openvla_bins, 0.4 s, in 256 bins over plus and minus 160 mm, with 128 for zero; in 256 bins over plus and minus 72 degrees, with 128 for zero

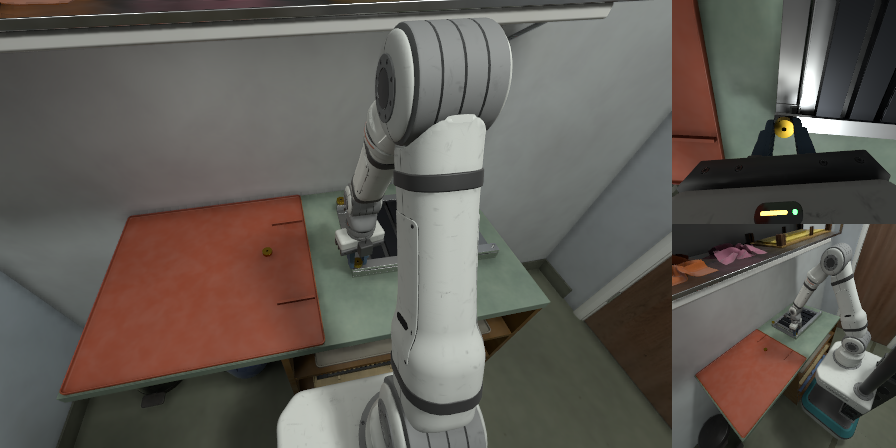R 57 99 794, 0 69 73, 94 -24 23, 25. Base. Camera 1519, 0 -69 -73

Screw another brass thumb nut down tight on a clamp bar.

128 128 128 128 128 128 93 128 128 128
